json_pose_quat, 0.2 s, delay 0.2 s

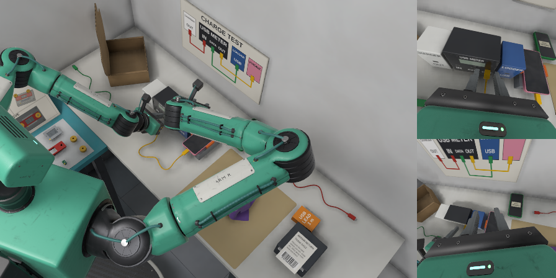R 611 -221 253, 75 -7 -66, -9 -100 0, 36. L 630 -73 74, 69 -34 -64, -44 -90 0, 34. Base. Camera -152 -484 1301, 52 15 -84, 32 -95 2
{"right": {"position": [0.611, -0.221, 0.253], "rotation": [0.019, 0.909, -0.043, 0.414], "gripper": 0.036}, "left": {"position": [0.630, -0.073, 0.074], "rotation": [0.096, 0.882, -0.206, 0.412], "gripper": 0.034}, "base": [0.000, 0.000, 0.000]}

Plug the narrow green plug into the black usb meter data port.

{"right": {"position": [0.610, -0.223, 0.263], "rotation": [0.076, 0.904, -0.185, 0.377]}, "left": {"position": [0.641, -0.001, 0.095], "rotation": [0.043, 0.907, -0.090, 0.409], "gripper": 0.036}, "base": [0.000, 0.000, -0.001]}
